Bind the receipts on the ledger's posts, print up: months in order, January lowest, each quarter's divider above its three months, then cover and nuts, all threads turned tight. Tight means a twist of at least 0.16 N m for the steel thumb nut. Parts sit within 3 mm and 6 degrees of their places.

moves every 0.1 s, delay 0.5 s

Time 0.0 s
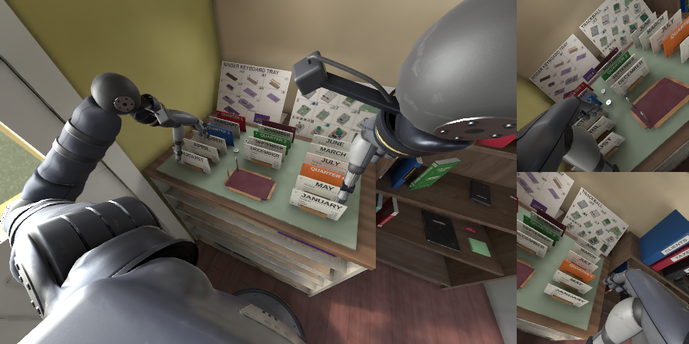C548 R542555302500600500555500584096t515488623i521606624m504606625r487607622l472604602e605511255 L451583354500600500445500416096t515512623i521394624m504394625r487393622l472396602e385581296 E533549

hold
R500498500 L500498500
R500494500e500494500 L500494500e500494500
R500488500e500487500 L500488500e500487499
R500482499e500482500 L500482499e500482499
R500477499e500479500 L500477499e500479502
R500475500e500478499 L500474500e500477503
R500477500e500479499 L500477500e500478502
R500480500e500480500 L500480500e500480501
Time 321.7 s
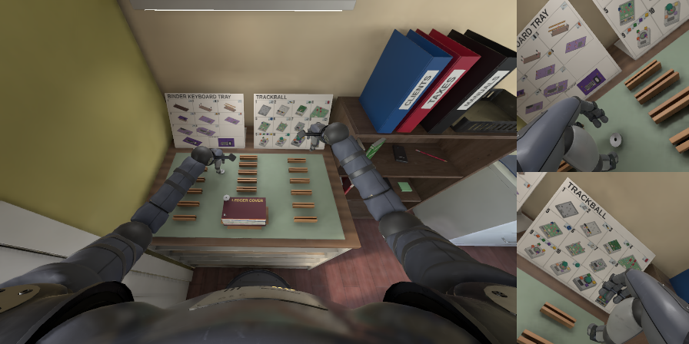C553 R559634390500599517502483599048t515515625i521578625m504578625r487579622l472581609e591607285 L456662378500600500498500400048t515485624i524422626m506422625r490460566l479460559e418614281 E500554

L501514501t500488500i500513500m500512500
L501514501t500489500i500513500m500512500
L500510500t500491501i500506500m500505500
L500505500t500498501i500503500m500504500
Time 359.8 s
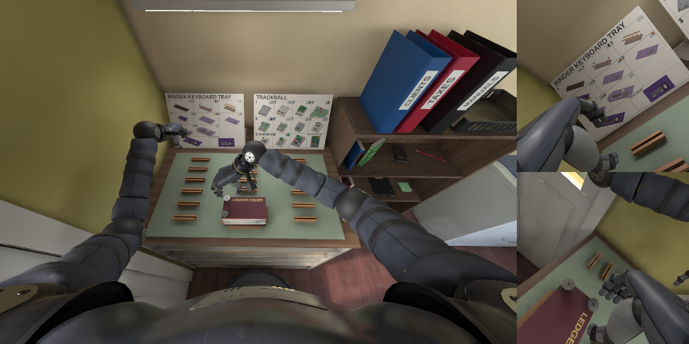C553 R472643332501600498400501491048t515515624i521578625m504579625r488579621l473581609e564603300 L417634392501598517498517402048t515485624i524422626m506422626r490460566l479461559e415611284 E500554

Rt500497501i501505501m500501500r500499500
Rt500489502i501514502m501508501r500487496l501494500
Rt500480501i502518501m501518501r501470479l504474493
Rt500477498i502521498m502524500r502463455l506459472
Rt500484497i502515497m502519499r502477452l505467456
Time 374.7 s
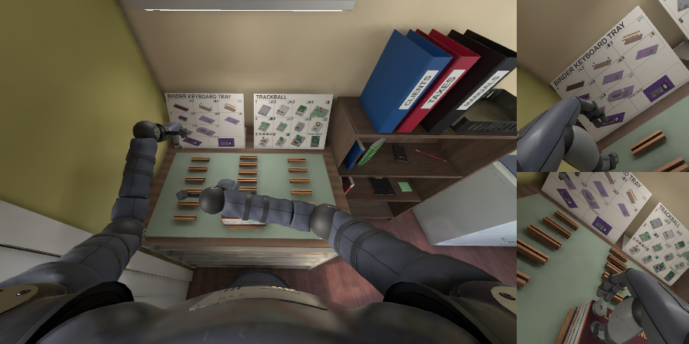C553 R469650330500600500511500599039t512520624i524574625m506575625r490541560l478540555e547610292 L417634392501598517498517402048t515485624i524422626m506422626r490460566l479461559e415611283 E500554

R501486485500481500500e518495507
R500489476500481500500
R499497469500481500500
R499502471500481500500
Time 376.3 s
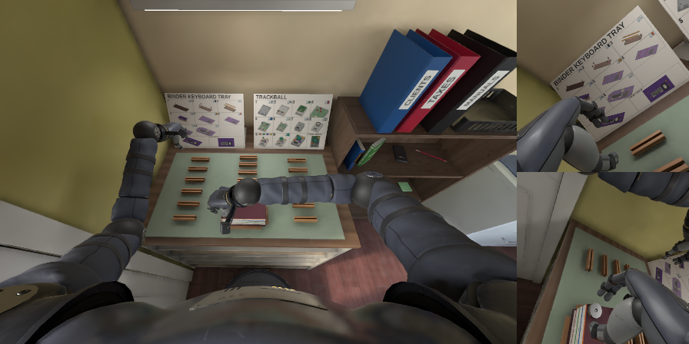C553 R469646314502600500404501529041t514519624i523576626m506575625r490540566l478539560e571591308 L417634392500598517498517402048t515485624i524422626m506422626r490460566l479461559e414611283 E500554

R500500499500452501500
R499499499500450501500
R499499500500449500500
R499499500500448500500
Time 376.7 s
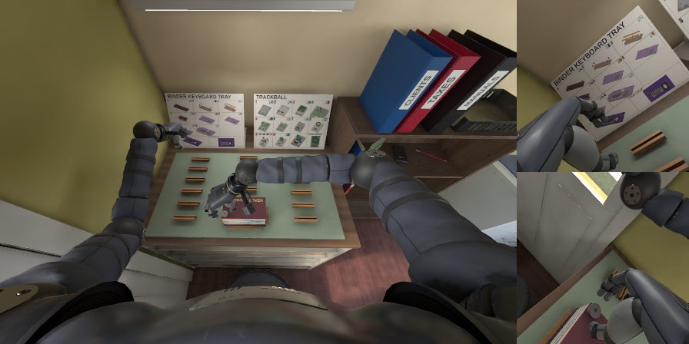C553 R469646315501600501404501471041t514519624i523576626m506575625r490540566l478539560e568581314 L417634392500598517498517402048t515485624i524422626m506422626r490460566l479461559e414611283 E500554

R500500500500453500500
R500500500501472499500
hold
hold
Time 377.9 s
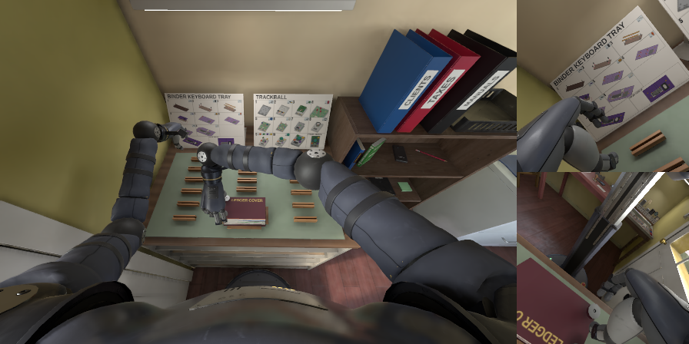C553 R469645314500600500506500400041t514519624i523576626m506575625r490540566l478539560e533579312 L417634392500598517498517402048t515485624i524422626m506422626r490460566l479461559e414611283 E500554

R500503499500501500500t499494501i501498500m500497501l500500501
R500500499500503500500t500508498i500497499m500497499r500500499l500500499
R500499500500504500500t502522493i498490497m500491496r500500497l500500497
R500500500500517500500t503531489i498486495m500487494
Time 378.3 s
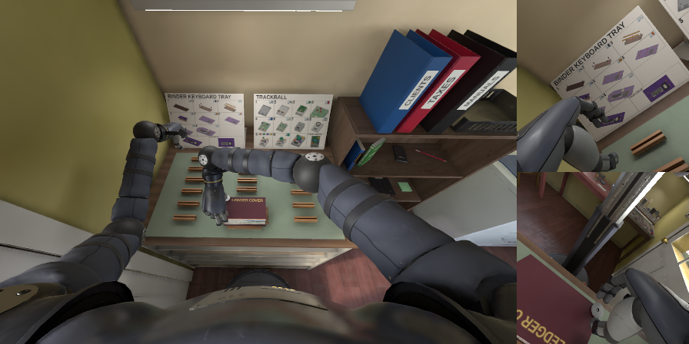C553 R469649314500600500506500400028t515526624i523569625m506570625r490540565l479539559e533581311 L417634392501598517498517402048t515485624i524422626m506422626r490460566l479461559e415611283 E500554

R500500499500537500500t503526491r500500497l501500497
R501500499500549501500t503524492i498488496m499489496r500500497e552513503
R501499499500553501500t503521493i498490497m499491497r500500497l501501498
R500500499500552500500t503517495i498492498m499493498r500500497l500500498
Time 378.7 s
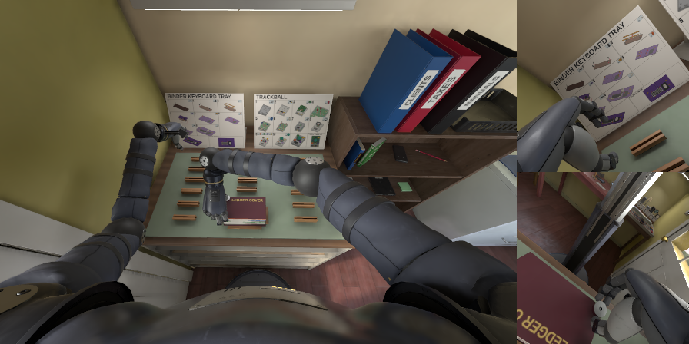C553 R469650314500600500504500400022t515527624i524564625m506564625r490540566l479539559e533583310 L417634392501598517498517402048t515485624i524422626m506422626r490460566l479461559e415611283 E500554

R500500499500550500500t503513496i499494498m500494498r500500497l500500498
R500500500500547501500t502508498i499496499m500497499l500500498e536500497
R500500500500543501500t502506498i499497499m500498499r500501498l500501498
R500500499500540500500t502504499i499498500
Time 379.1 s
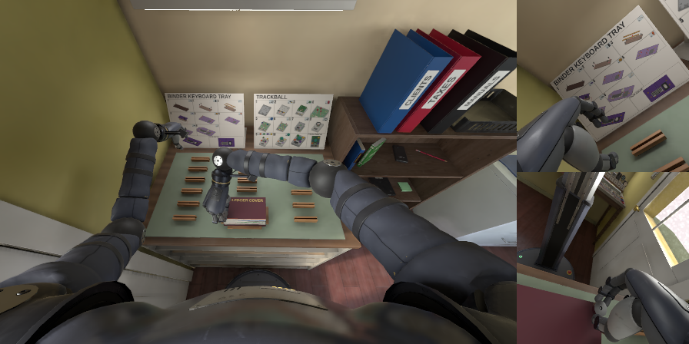C553 R469651314501600501458501409016t515531624i524562624m506563624r490540562l479539556e547587311 L417634392501598517498517402048t515485624i524422626m506422626r490460566l479461559e415611283 E500554

R500500499500540500500i499497499l500501499
R500500499500541500500t502506499i499496499m500497499r499501499l500501499
R500500500500543500500t502507499m500496499
R500500500500548500500t502508498i499496499r499501499l500501499
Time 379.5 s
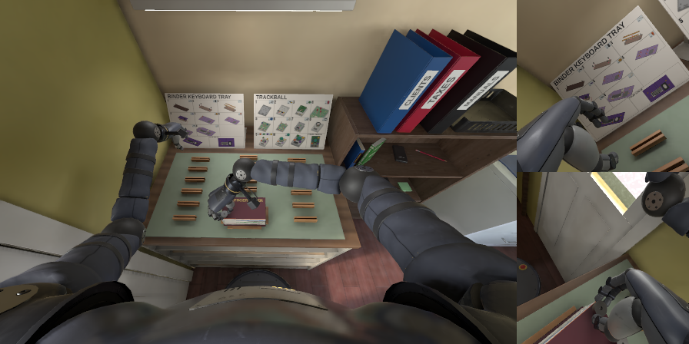C553 R469651314501600500407501464017t514530624i524563625m506563625r491540559l479539553e566590309 L417634392501598517498517402048t515485624i524422626m506422626r490460566l479461559e415611283 E500554

R500500500500552499500r500501499
R500501500500554499500t504506499m500498499r500502499e466533471
R499501500500554499500t506505499
R499500499500554499500t508505499i499497499e452520475
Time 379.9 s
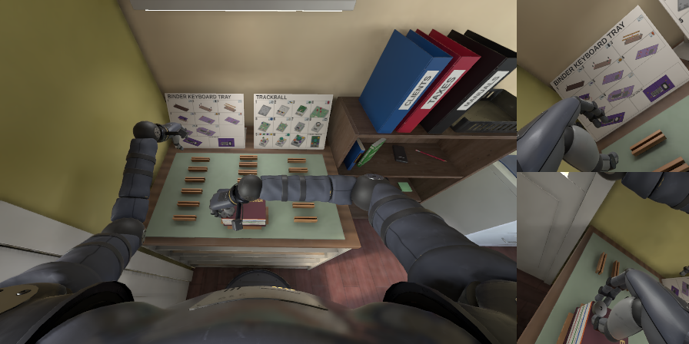C553 R469651314500600500403500523019t514530624i524563625m506564625r490541557l479541552e572596304 L417634392501599517498517402048t515485624i524422626m506422626r490460566l479461559e415611283 E500554

R500500499500548498500t505505499r500500501l500500501e457506488
R501500499500527499500
Rt501506498i500496499
R502501500500501499500t500507498m500496498
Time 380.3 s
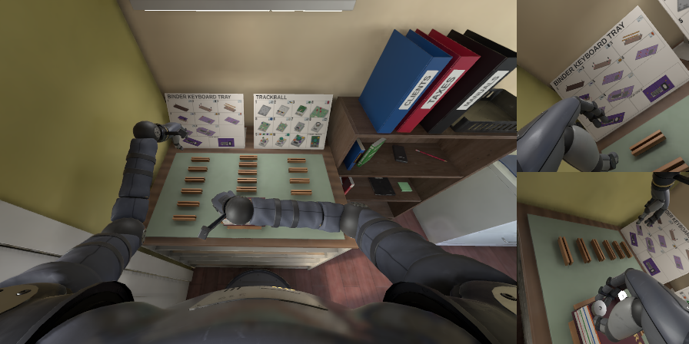C553 R469651314499600499445500584018t511530624i524563625m506563625r490542556l478542551e564611292 L417634392500599517498517402048t515485624i524422626m506422626r490460566l479461559e414611283 E500554

Rt499505499i500498500m500496499r500500499
R501500500t500504499m500497499
R501500500500499499500t500501500i499500500m500499500r500500499e501496506
R501501500500498499500t500499500i500501500m500501500r500500501e503494509
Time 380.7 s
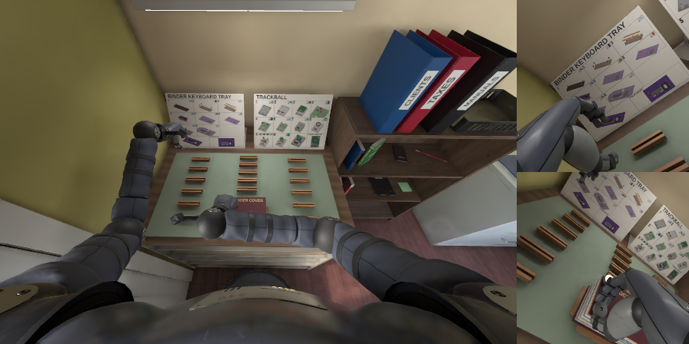C553 R469650314499600500505500600018t517530624i523562625m506564625r490543557l478542551e549616285 L417634392501598517498517402048t515485624i524422626m506422626r490460566l479461559e415611283 E500554

R501501500500497500500t500498500i500503500m500503500r500500501
R501500500500490500500t500497500i500504500m500504500
R501500500500472500500
R500500500499456500500t500498500e540483523
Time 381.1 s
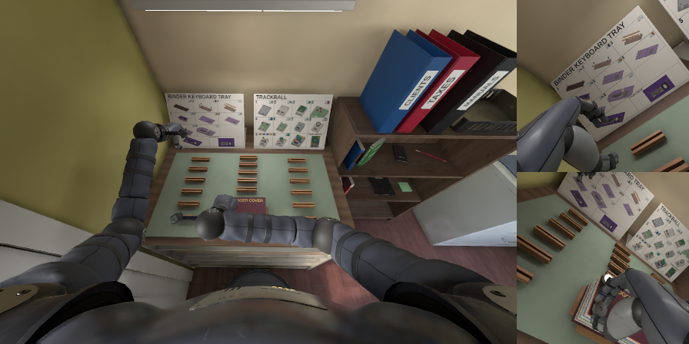C553 R469650314499600500506500600018t517530624i524562625m506564625r490543556l478542552e548616285 L417634392501598517498517402048t515485624i524422626m506422626r490460566l479461559e415611283 E500554

R501500500499449500500t499499500i500502500m500501500r500499502l500499501
R501499500500448500500t499499500m500501500r500498504l501497503
R500499500500448501500i500502500r500499503l500499503e531465527
R499499500499455501500t499499500r500498504
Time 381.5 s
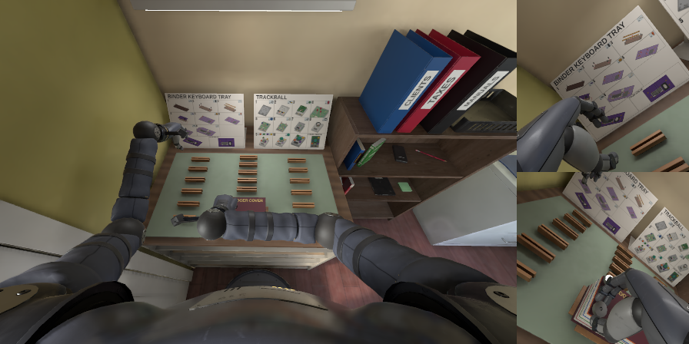C553 R469651314500600500498500600023t517527624i524565625m506567625r490543557l478542552e550614288 L417634392501598517498517402048t515485624i524422626m506422626r490460566l479461559e415611283 E500554

R499498501499475501500r500498503l500500502
Rr500499503
R500500499500499501500r500500502
Rr500500502l501500502
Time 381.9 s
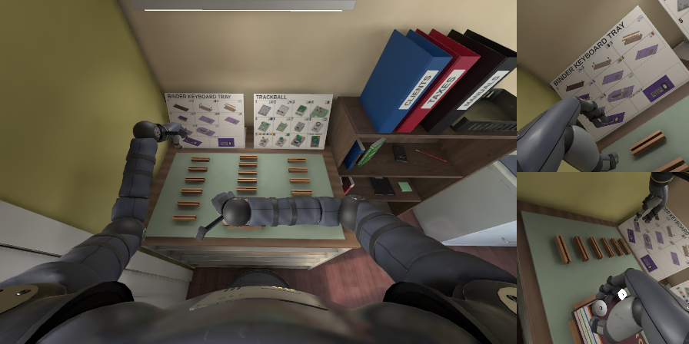C553 R469651314501600500433501574027t516526624i523568625m506569625r490541559l478540553e566605298 L417634392500598517498517402048t515485624i524422626m506422626r490460566l479461559e414611283 E500554

Rr500500502
Rt499504500i500496500m500495500r500501502l501499503
R500500499
R500499498i500496500m500495500
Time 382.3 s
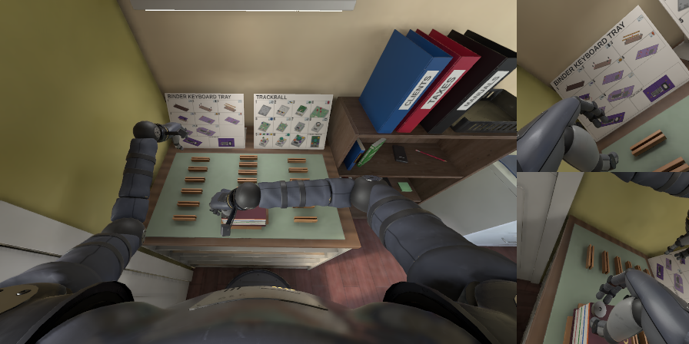C553 R469651314501600500409501541029t516525624i523569625m506569625r490539563l478540556e572595305 L417634392501598517498517402048t515485624i524422626m506422626r490460566l479461559e415611283 E500554

Rt500503500i500496500m500495500
R500500499t500504500i500496500m501500500
Rt500499500i500495500
Rt501507498i500497499m500495498r500500499
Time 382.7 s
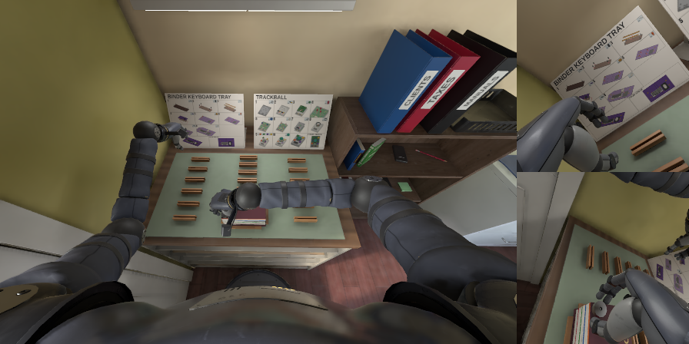C553 R469651314500600500409500540028t515525624i523568625m506568625r490540566l479539558e572596305 L417634392500598517498517402048t515485624i524422626m506422626r490460566l479461559e414611283 E500554

Rt502518494i499493497m499489496r500500497l500500498
Rt503522493i498492497m499487495l501500497
Ri498492497r500500497
Ri498492497r500500497l501501497
R500500499500503500500i499491497r500500497
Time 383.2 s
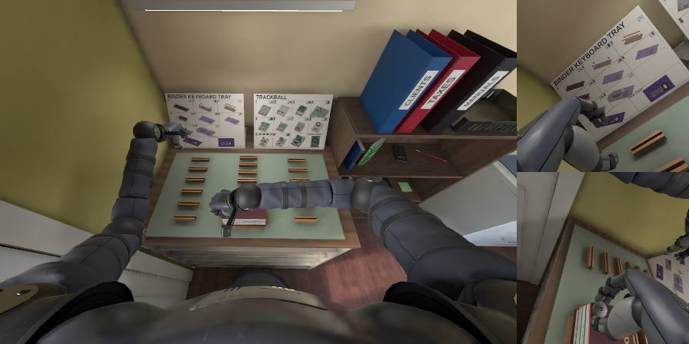C553 R469650314500600500409500541021t514528624i524563626m507565626r490540566l479539560e572596305 L417634392501598517498517402048t515485624i524422626m506422626r490460566l479461559e415611283 E500554

R500500500500512500500r500500497l500500498
R500500500500519500500t503522492i499490497m500487495r500500497l500500498
R501500500500522500500t505526490i498489496m500486494l500500498
R501500500500522500500t507528489i497488496m499484493r500501497l500501498e490514490
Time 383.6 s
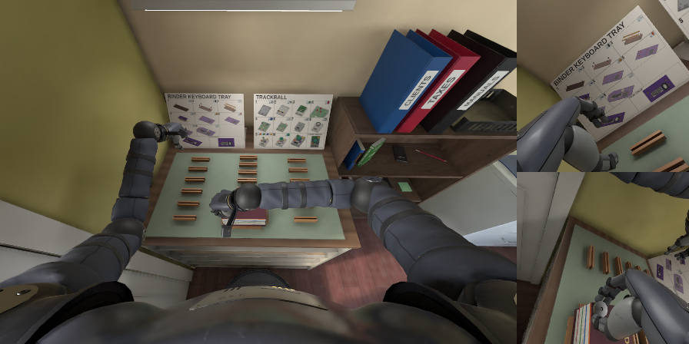C553 R469651314500600500409500540017t514531624i523562625m506563625r490540563l480539557e572596305 L417634392501598517498517402048t515485624i524422626m506422626r490460566l479461559e414611283 E500554

R501500500500520499500m499483492
R501500500500517499500t510528489l500501499
R501500500500513500500t511528489r499501499l500501499
R501500500500509500500
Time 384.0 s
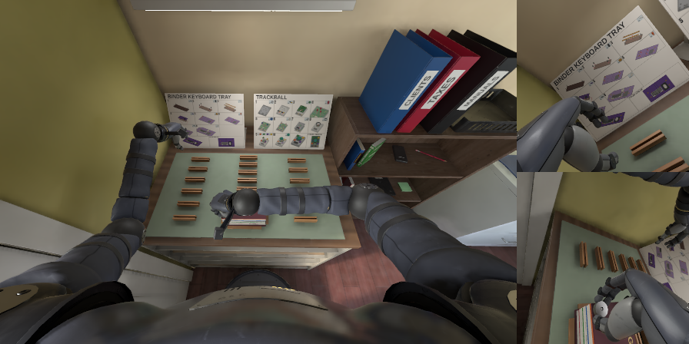C553 R469651314500600500418500558016t512531624i525561625m507564626r491540560l479539554e571600302 L417634392501598517498517402048t515485624i524422626m506422626r490460566l479461559e415611283 E500554

Rt513528488r499501499l500501499
hold
Rt514528488i497487495m497482492r500501499
R501500499500501500500
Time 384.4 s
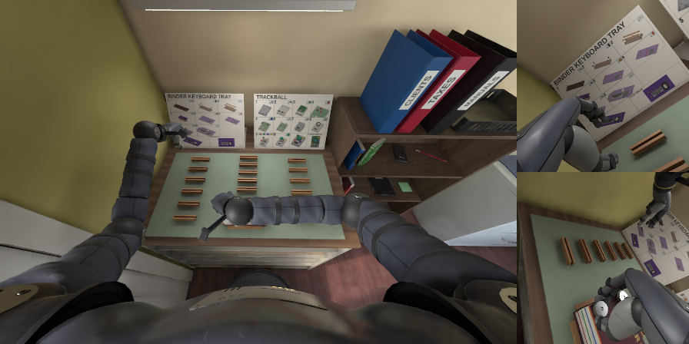C553 R469651314500600500437500578016t509531623i524561625m508564626r491541557l479540552e567605298 L417634392501598517498517402048t515485624i524422626m506422626r490460566l479461559e415611283 E500554

hold
Rt514528488r500501500
Rt510519494i498491497m500489495
Rt502505499i500498499m500497499r500500499
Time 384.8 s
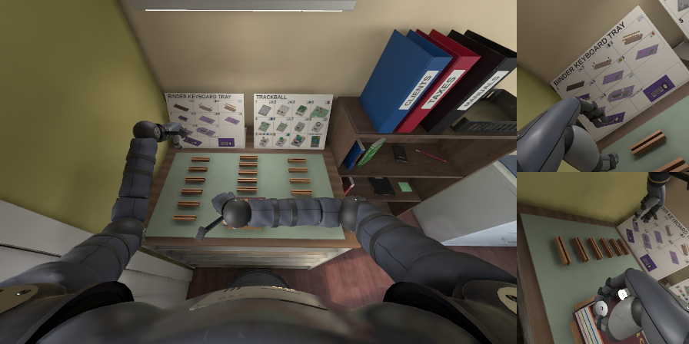C553 R469651314500600500442500581016t510532623i524561625m508564626r490542556l478542551e565607296 L417634392501598517498517402048t515485624i524422626m506422626r490460566l479461559e415611283 E500554

Rt499499500i500501500m500501500r500499500
Rt499498500i500502500m500502500
R500500500t500497500i500503500m500503500
Rt500496500i500503500m500503500
hold
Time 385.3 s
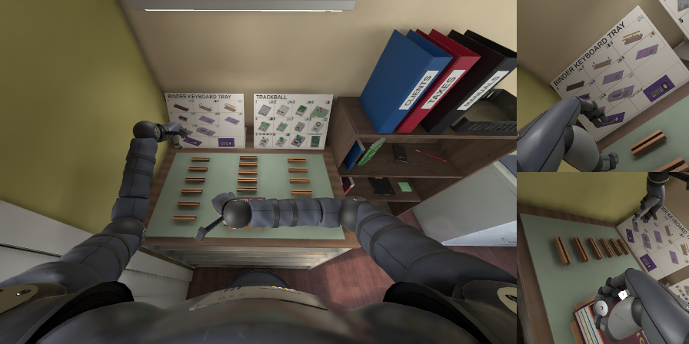C553 R469651314500600500442500581017t511531623i524562625m505564626r490543556l478542551e565607296 L417634392501598517498517402048t515485624i524422626m506422626r490460566l479461559e415611283 E500554

Rt502498500r500500503l500499503
Rt504499500i499501500m501500499r500499504
Rt504499501r500497505l501498506
Rr500499506
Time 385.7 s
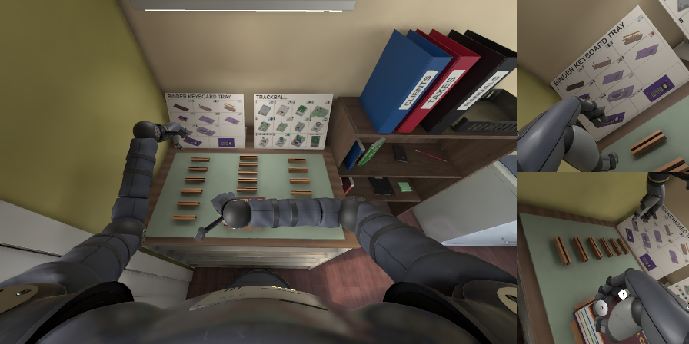C553 R469651314500600500442500582023t510529623i524565625m505567626r490542556l478542551e565607296 L417634392501598517498517402048t515485624i524422626m506422626r490460566l479461559e415611283 E500554

Rt502500501i500501500l500500503
Rr500501503l500500502
Rt501505500i500496500m500496500r500500502l500500502
R500499500t500506500
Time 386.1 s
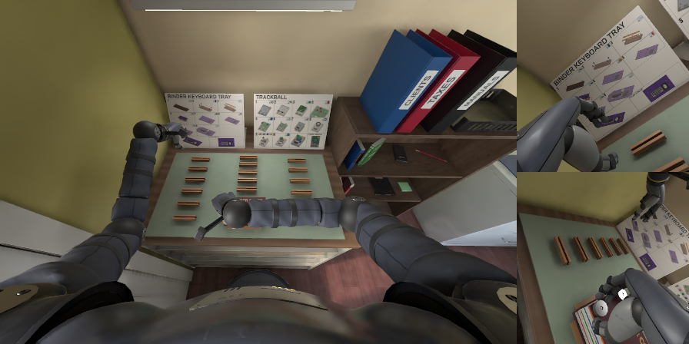C553 R469651314500600500442500582027t513526623i524567625m506568625r490541559l478541554e565607296 L417634392501598517498517402048t515485624i524422626m506422626r490460566l479461559e415611283 E500554

Ri500496500m500496500r500500501
Rt500505500i500495500m500501500
R500500500t500499500m500501500
Rt501508498i500497499m500496499
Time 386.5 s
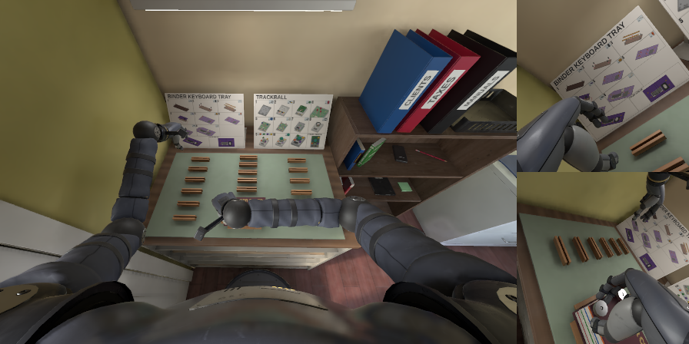C553 R469651314500600500442500582028t515526625i523568625m506568625r490540565l478540558e565607296 L417634392501598517498517402048t515485624i524422626m506422626r490460566l479461559e415611283 E500554

Rt502519494i499493497m500490497r500500497l500500498
Rt502520493i499493497l501500497
Rt502522492i498491497m499491496r500500497
Rm499490496r500500497l501501498
Ri498490497r500500497l500500498
Rt501521492r500500497l500500498
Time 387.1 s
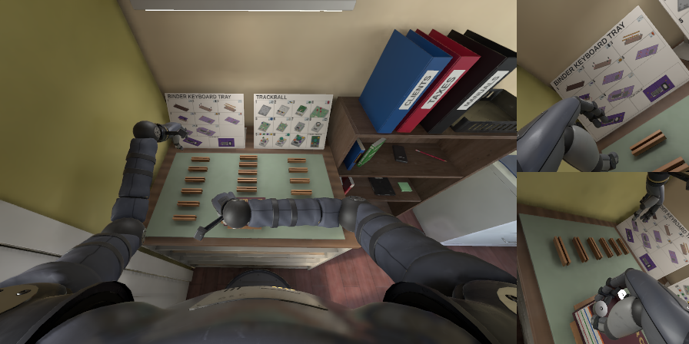C553 R469650314500600500442500582020t515530625i524563626m506566625r490540566l479539559e565607296 L417634392501598517498517402048t515485624i524422626m506422626r490460566l479461559e415611283 E500554

Rr500500497l500500498
R500500501
R500499502r500501497l500501498
Rt501522492l500501498
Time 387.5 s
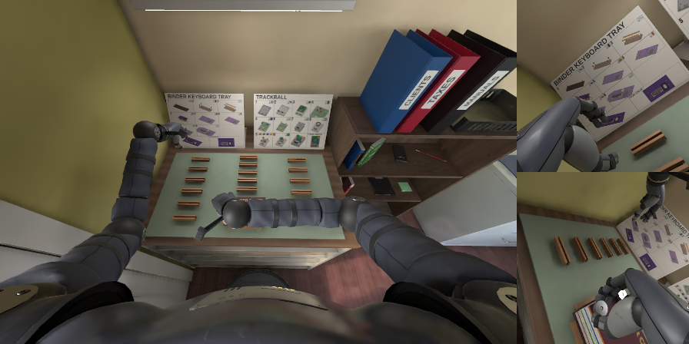C553 R469651314500600500442500582016t516532624i523563625m506564625r490540562l479540556e565607296 L417634392501598517498517402048t515485624i524422626m506422626r490460566l479461559e415611283 E500554

Rt501524491i499489496m500488495
Rt501526490i499488496m500487495r499501499l500501499
Rt502529488i498486495m499486494
R500500500500506500500r499502499
R500500500500515500500
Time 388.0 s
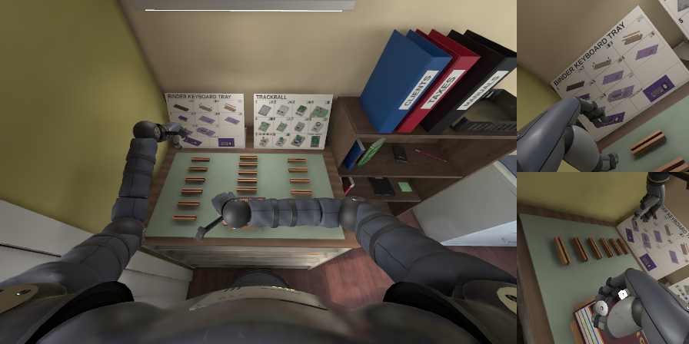C553 R469650314500600500442500582016t516532624i523563625m506565625r490540558l479540553e565607296 L417634392501598517498517402048t515485624i524422626m506422626r490460566l479461559e415611284 E500554

R501500500500520500500i498487495
R501499501500522499500e483508492
R502500501500520499500
R502500501500517500500
R503500500500514500500t509529488i498490497m500483493
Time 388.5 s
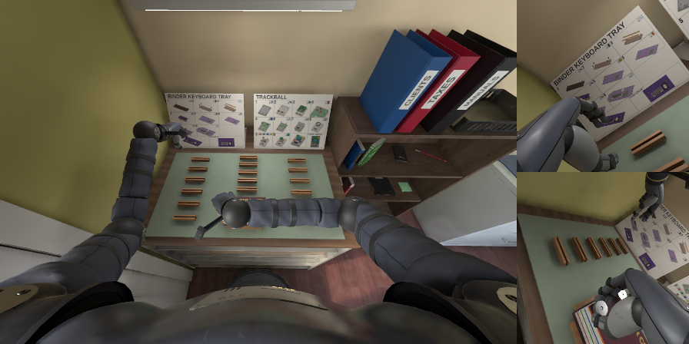C553 R469650314500600500445500584016t515532624i524562625m506564625r490542556l478542551e564608296 L417634392501598517498517402048t515485624i524422626m506422626r490460566l479461559e415611283 E500554

R504500501500511499500 L502500500
R503500501500507499500t511529488
hold
R502500500t513529488i497490496
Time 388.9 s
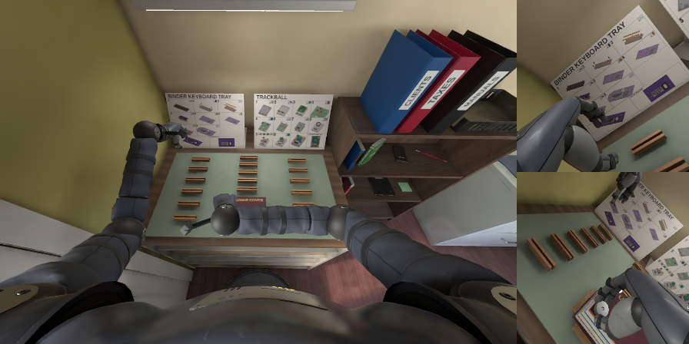C553 R469650314500600499473500596015t510533624i524560624m506566625r490543556l478542551e557612292 L417634392501598517498517402048t515485624i524422626m506422626r490460566l479461559e415611284 E500554

L501499500
Rt512527489i497491496m498484493
Rt505512497i499496499m499493498
Rt499500500i500501500m501500500
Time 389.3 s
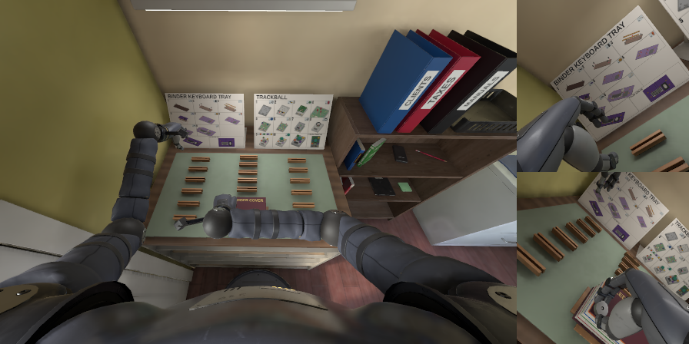C553 R469650314500600500488500599015t509533624i525560625m507566625r490543556l478542551e553613289 L417634392501598517498517402048t515485624i524422626m506422626r490460566l479461559e415611283 E500554

Rt499498500i500502500m501502500
Rt500497500i500503500m501503500
Rt500497500i500503500m500504500
Rt502494500i499504500r500499502l500499501
R501500500t504496500i499505500m499499499r500498506l501498505
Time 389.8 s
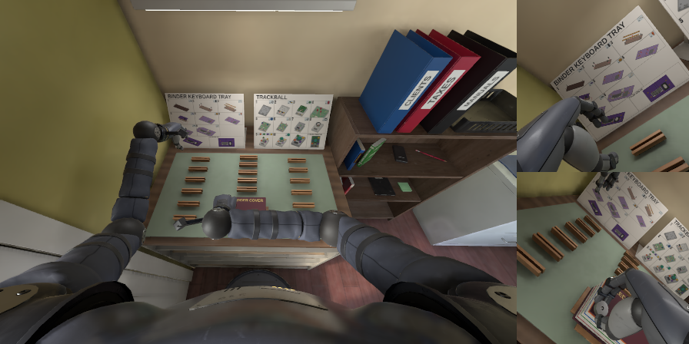C553 R469650314500600500489500599016t510532624i525560625m506566626r490543556l478542551e553613289 L417634392501598517498517402048t515485624i524422626m506422626r490460566l479461559e415611283 E500554

Rt505497500i498504500r500499505l500499503
Ri499502500r500499503l501498504
Rr500500502l501498503
Ri500499500r500500502
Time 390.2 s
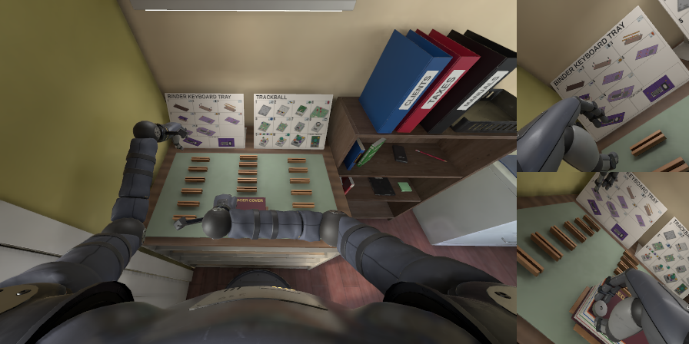C553 R469650314500600500489500599024t509529624i525565625m508570626r490543556l478542551e552613289 L417634392501598517498517402048t515485624i524422626m506422626r490460566l479461559e415611283 E500554

Rr500500502l500500502
Rt501500500r500500502
Rr500500502
R500500500500495500500t501499500i500501500r500500502l501501501
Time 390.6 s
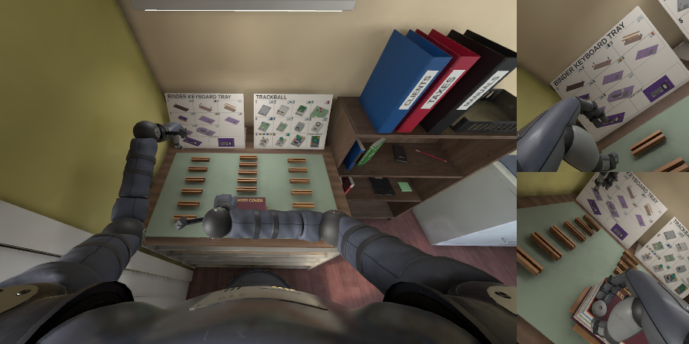C553 R469650314500600500489501599029t514525624i523569625m507569625r490541561l478539556e552613289 L417634392501598517498517402048t515485624i524422626m506422626r490460566l479461559e415611283 E500554

R500500500500481500500e518492511
R501500500500467500500r500499501
R501500500500462500500
R501500500500461501500e529478520
R500499500499461501500
R500499500499466500500
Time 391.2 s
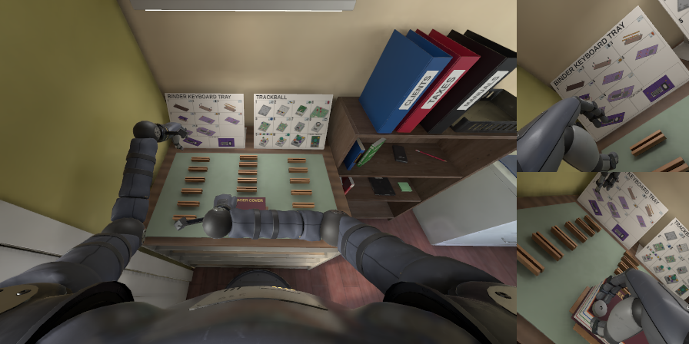C553 R469650314500600500486500599029t515525624i523568625m507569625r490541565l478539559e553613290 L417634392501598517498517402048t515485624i524422626m506422626r490460566l479461559e415611283 E500554

R500499500500481501500
hold
R500500499
hold
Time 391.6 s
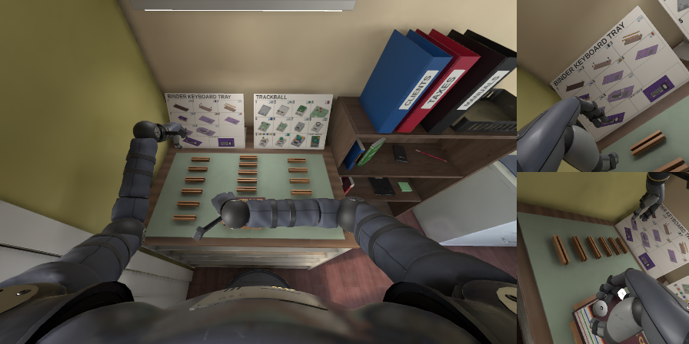C553 R469651314500600500437500578030t515524624i523569625m507569625r490540566l479539559e565606297 L417634392500598517498517402048t515485624i524422626m506422626r490460566l479461559e414611283 E500554

hold
hold
R500501500
R500501499
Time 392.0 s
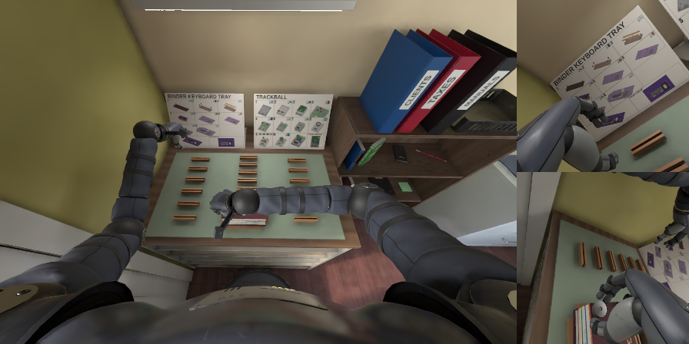C553 R469650314500600500416500555030t515524624i523569625m507569625r490540566l479539559e571600302 L417634392501598517498517402048t515485624i524422626m506422626r490460566l479461559e415611283 E500554

hold
hold
hold
Rt500504500i500496500m500496500
R500500501
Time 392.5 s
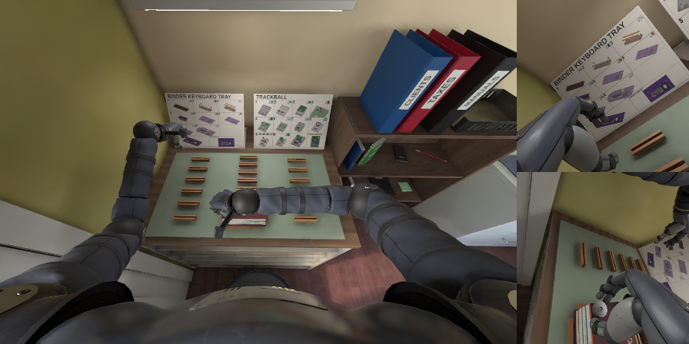C553 R469651314500600500416500555030t515524624i523569625m507569625r490540566l479539559e571600302 L417634392501598517498517402048t515485624i524422626m506422626r490460566l479461559e415611283 E500554

Rm500496500
Rt500503500i500496500m500496500
R500501500t500503500m500498500
Rt500499500i500496500m500501500
Rt500505499i500498500m500497499
Rt501519494i499493497m499490496r500501498l500500498
